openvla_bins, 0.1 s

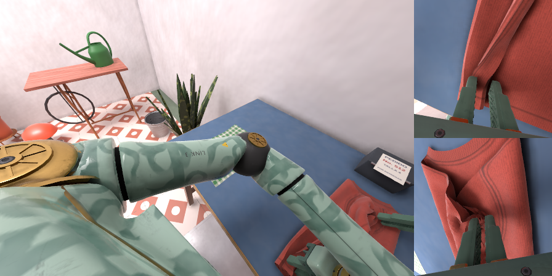R 526 240 405, -30 28 91, 50 86 -10, 8. L 226 322 346, -19 48 85, 57 77 -30, 17. Base. Head 39 46. Camera 1297, 0 -70 -72

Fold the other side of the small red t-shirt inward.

129 128 127 128 128 128 28 129 128 127 127 129 127 50 128 128 128 128 128
